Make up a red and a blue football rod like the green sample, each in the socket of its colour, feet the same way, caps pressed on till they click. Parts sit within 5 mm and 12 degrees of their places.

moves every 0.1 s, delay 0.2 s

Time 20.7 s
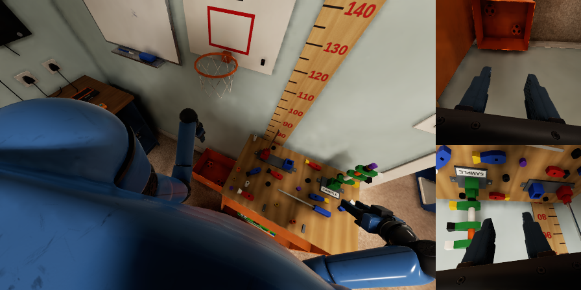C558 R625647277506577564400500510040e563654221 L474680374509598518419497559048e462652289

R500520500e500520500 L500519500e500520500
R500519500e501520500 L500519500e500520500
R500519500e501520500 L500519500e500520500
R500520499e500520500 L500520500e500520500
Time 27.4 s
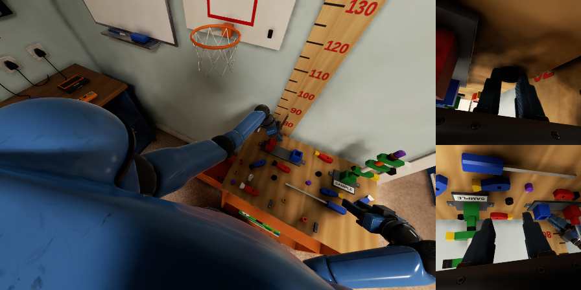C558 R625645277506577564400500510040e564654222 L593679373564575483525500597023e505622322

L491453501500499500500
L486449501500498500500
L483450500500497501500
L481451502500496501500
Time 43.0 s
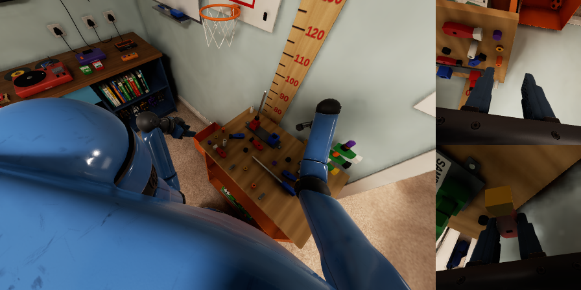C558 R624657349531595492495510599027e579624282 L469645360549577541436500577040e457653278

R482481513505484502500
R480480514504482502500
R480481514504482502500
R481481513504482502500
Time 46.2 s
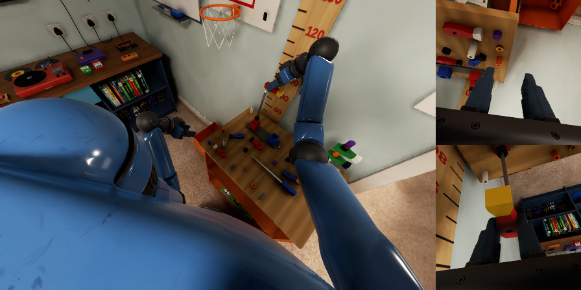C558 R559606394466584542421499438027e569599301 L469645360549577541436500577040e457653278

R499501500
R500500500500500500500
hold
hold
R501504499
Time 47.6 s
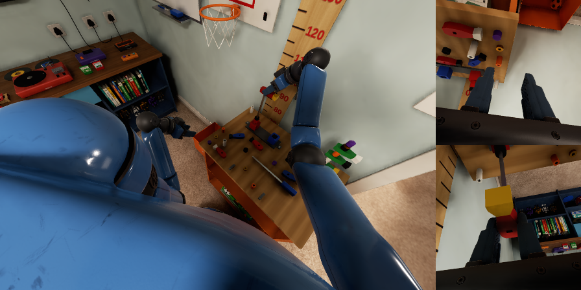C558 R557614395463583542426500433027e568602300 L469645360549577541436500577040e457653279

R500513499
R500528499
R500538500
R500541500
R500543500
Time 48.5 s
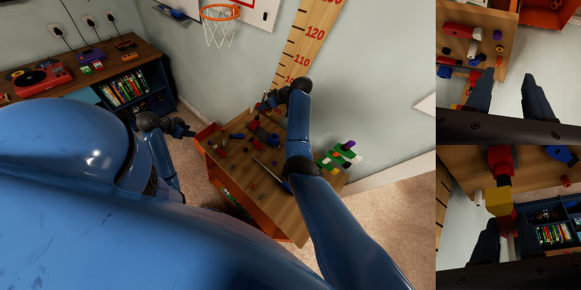C558 R557641395463583541426500433027e567612294 L469645360549577541436500577040e457653279

R500524500500500500515
R500514500
R500507500
hold
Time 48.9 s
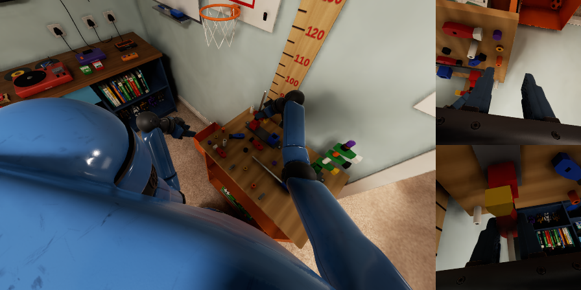C558 R557654395462583541426500433027e567616292 L469645360549577541436500577040e457653278

hold
R500500499
hold
hold
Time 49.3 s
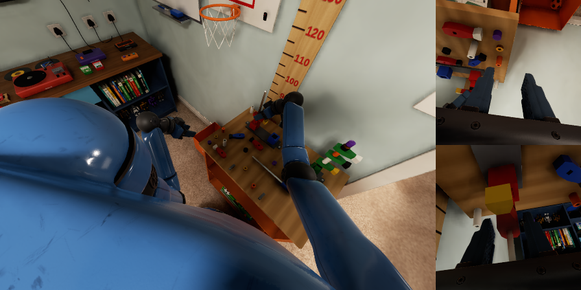C558 R557655395463583541426500433042e567616292 L469645360549577541436500577040e457653279

hold
R509495491 L503503512
R518489481500501501500 L506506526499501499500
R521477478502502502500 L510507538498502499500
R518464479504504504500 L514509544498501500500
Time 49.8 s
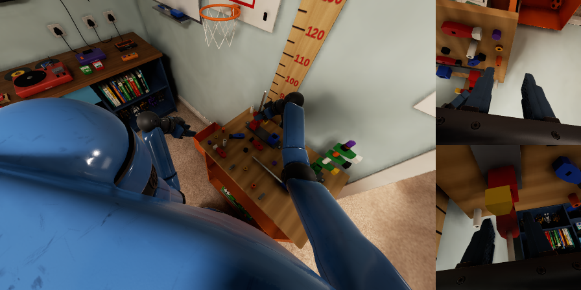C558 R559654393463583541426500433042e568617291 L469646362549577541436500577040e457653280

R513455479506505505500 L518509547498501500500
R510451478506505505500 L520508546498502500500
R507451475506505505500 L523507544499502500500
R505453472507505505500 L526507543499502500500
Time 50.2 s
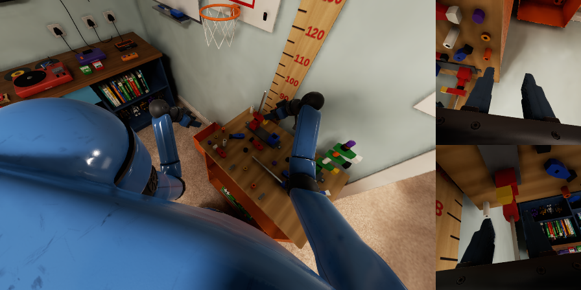C558 R567640383461578548422500437042e572625283 L475650380551578537438503578040e456650294

R504456468507504505500 L530505541499502501500
R505460464506504504500 L532504540499502502500
R508467460505504503500 L535504537499502502500
R512474456505504502500 L538503535499502502500
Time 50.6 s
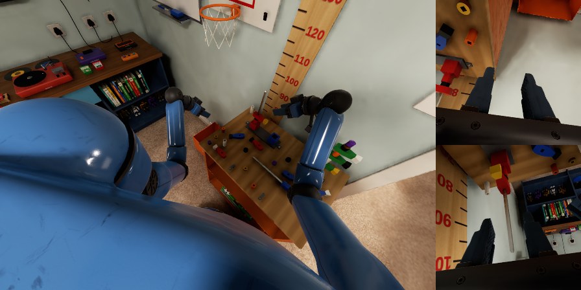C558 R570620371460570559418501443042e574629278 L487653399552579533441505580040e459644310

R517484453504505502500 L540502532499502502500
R521492452503506501500 L542501529499503502500
R525500453502507500500 L545500525499503502500
R528507454501508500500 L547499522500503503500
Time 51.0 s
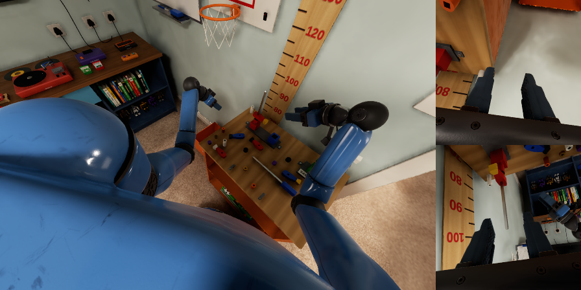C558 R575608352463564567413502450042e578635269 L503655415551581529443506582040e466635324

R529513456499508501500 L548499518500503503500
R530517458499508501500 L549498514500504503500
R531521460498508501500 L550498510500504504500
R530523460498508501500 L551498506500504504500
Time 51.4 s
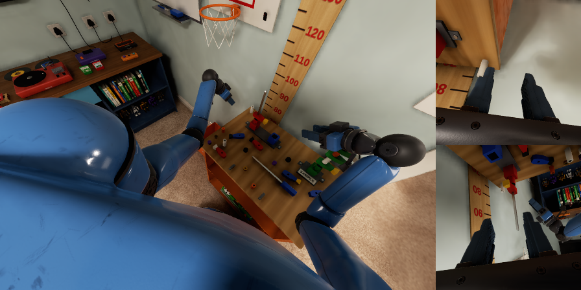C558 R587611332471563572408503461042e581642255 L523655425549584525448505585040e476624335

R529523460498509500500 L547498502501504504500
R528523459498509500500 L542499499501504503500
R526522457498509501500 L531502497501503502500
R524522456498509501500 L520504497501502502500
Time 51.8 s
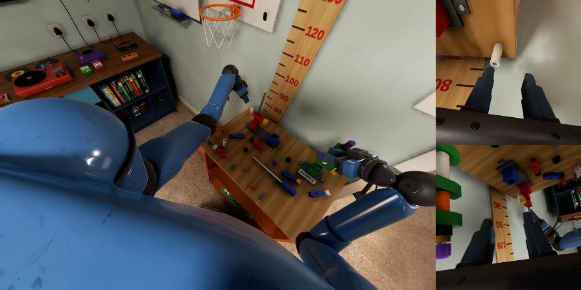C558 R601621314480564574404501473042e578648240 L545655428545587522453502588040e488610341

R522522456499509500500 L510503498
R520521455499510500500
R517521453500510500500
R515521453500510500500
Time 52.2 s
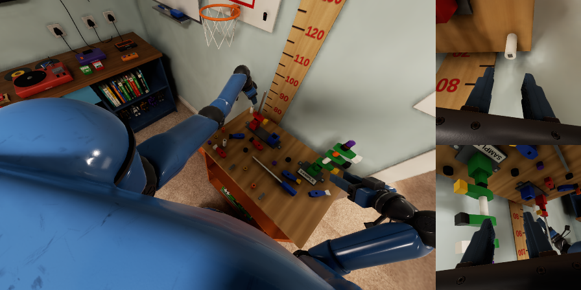C558 R612631295489565575401500486042e571652227 L555656427543588521456500590040e495603343

R512520455500510500500
R509518459500509500500
R506514467501507499500
R504510477501506499500
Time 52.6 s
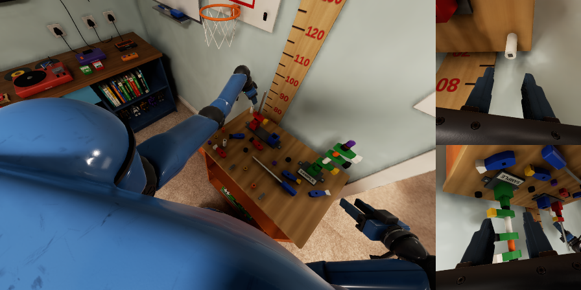C558 R618640275501565576400499502042e559654219 L555656427543588521456500590040e495604343

R502505488
hold
R500500500
R500500500
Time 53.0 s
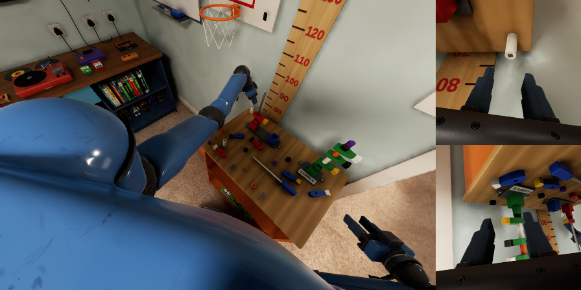C558 R620644264508564577400500510042e551654219 L555656427543587521456500590040e495604343

hold
hold
L503508502502497495500
L507518504505494491500
L508527505506493490500
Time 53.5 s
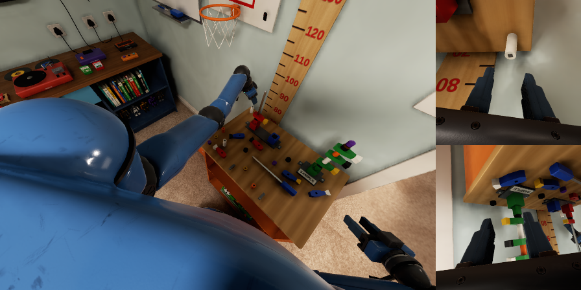C558 R620644264508564576400500510042e551654219 L555656428544587522455500590040e495604343

L507528505506493489500
L504526502505494492500
L501521500503496496500
L500512500
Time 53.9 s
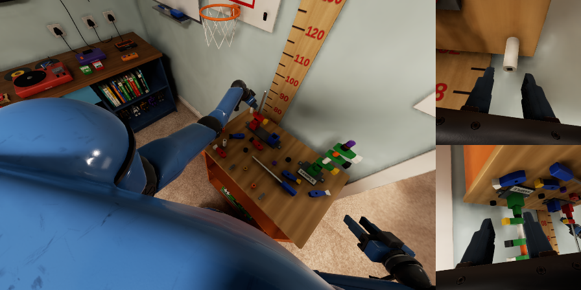C558 R620644264508564576400500510042e551654219 L558668429554577534446500584040e493612338

hold
hold
L500500500500500500460
hold
hold
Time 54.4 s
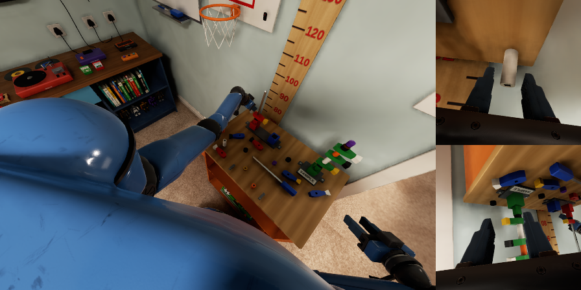C558 R620644264508564576400500510042e551654219 L558672429555575537444500583040e492614337

hold
hold
hold
hold
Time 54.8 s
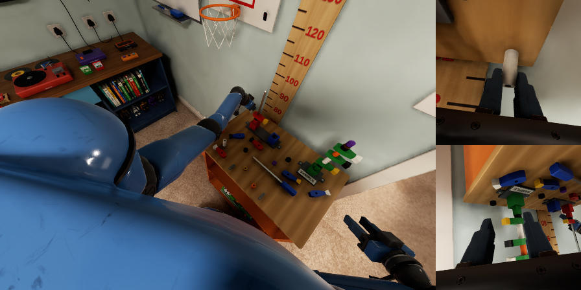C558 R620644264508564576400500510042e551654219 L558672429555575537444500583019e492614337

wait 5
L501487500
L501474499
L504462497500501499500
L508455495499502499500
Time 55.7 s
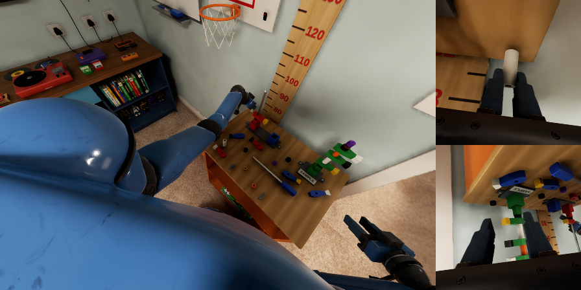C558 R620644264508564576400500510042e551654219 L558668429555575537444500583018e492615336

L509451492499503499500
L509451489499503498500
L508452486499503498500
L506452484500504499500
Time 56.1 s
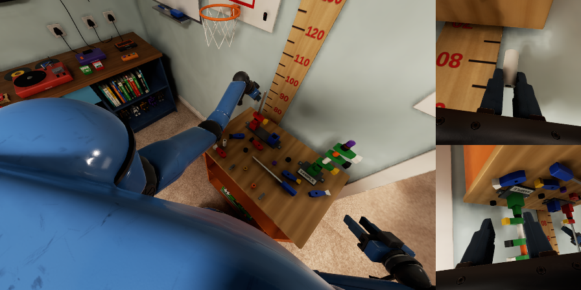C558 R620644264508564576400500510042e551654219 L562649427557575534447501585018e493615336

L504453482500503500500
L503454479500503500500
L500455477500503500500
L498456475500502500500
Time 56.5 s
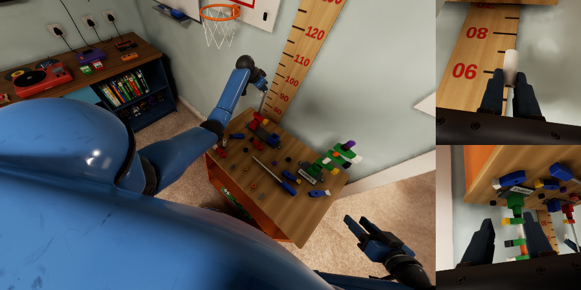C558 R620644264508564576400500510042e551654219 L564628419559574532451502587018e494615335

L495458473500502501500
L493461471500502501500
L492467470500502501500
L491474471500502501500
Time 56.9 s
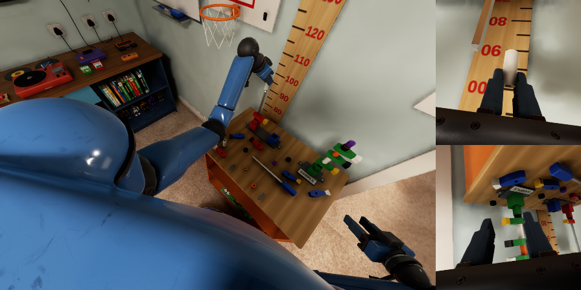C558 R620644264508564576400500510042e551654219 L562609408559574530453501588018e496614335

L492487478500501501500
L494498485
L497502493
L499501498
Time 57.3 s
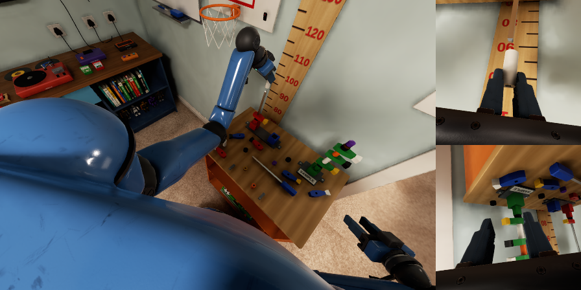C558 R620644264508564576400500510042e551654219 L559600397559575530455500589018e497615334

hold
hold
L500504500
L500509500501500501500
L500513500
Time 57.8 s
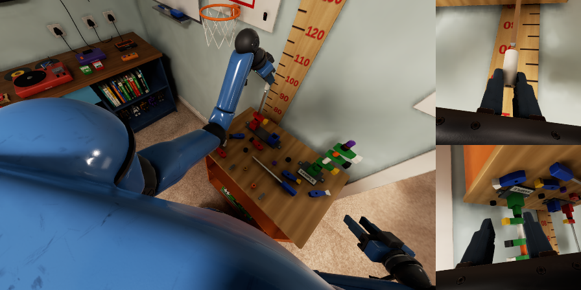C558 R620644264508564576400500510042e551654219 L558600396559575529455501589018e497616333

L500515500500500500500
L500510499
L500503500
hold
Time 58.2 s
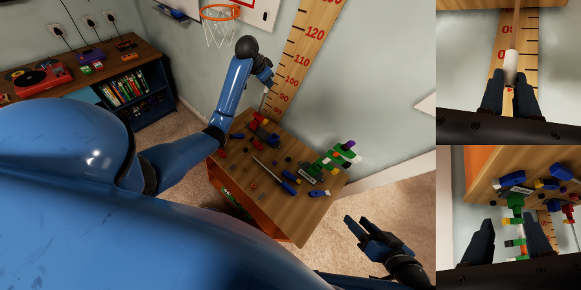C558 R620644264508564576400500510042e551654219 L558606396558576530455500589018e496619331

hold
L500515500
L500532500
L500543500
L500546500
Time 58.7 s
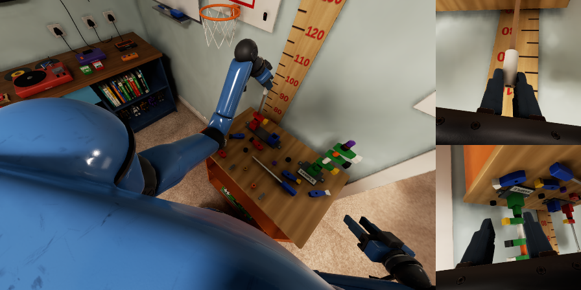C558 R620644264508564576400500510042e551654219 L558609396558576530455500589018e495621330

L500547500
L499545499
L499537499
L500528500500500500516
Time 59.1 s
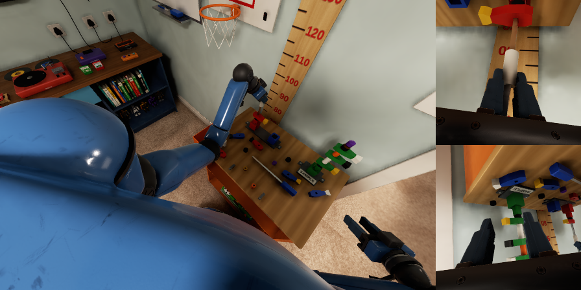C558 R620644264508564576400500510042e551654219 L559629396558576530455500589018e491630322

L500517500
L500509500
hold
hold
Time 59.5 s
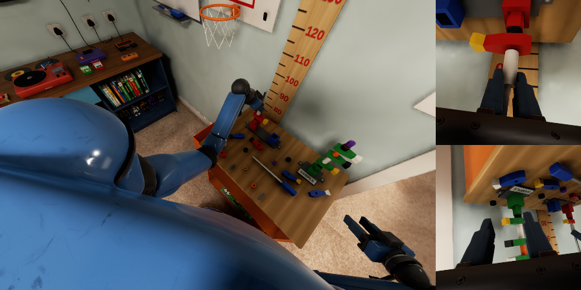C558 R620644264508564576400500510042e551654219 L559642396559576530455500589024e488635317

hold
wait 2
L489496494
L478493488501501500500
L477498486502505503500
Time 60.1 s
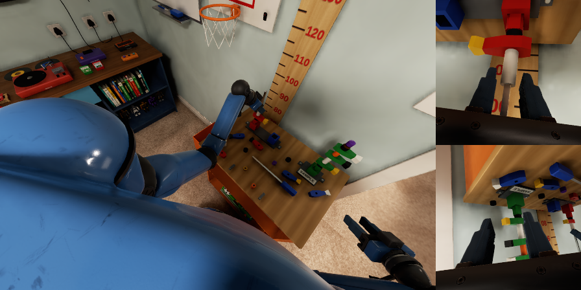C558 R620644264508564576400500510042e551654219 L559643396559576530455500589034e488635317

L482506485502509507512
L490513486503512509500
L497517488503514510500
L500518489503515510500
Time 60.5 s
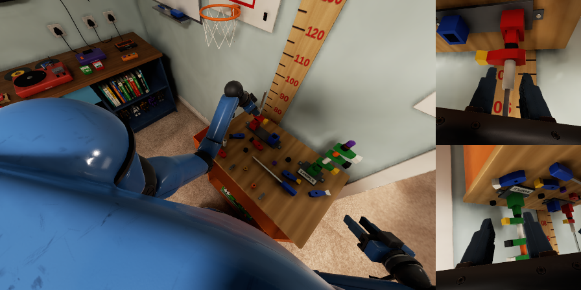C558 R620644264508564576400500510042e552654219 L550642390557578527461496592034e484638314

L500517489503515509500
L500517489503515509500
L500516490503515509500
L500514492503515509500
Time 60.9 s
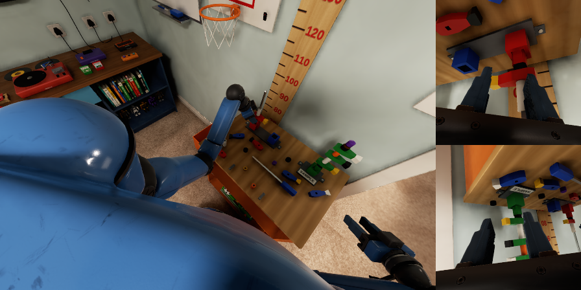C558 R620644264508564576400500510042e551654219 L549650385550584520484487598046e484639312

L501513492502516509500
L502511492502516508500
L501510493502516508500
L501508494501516508500
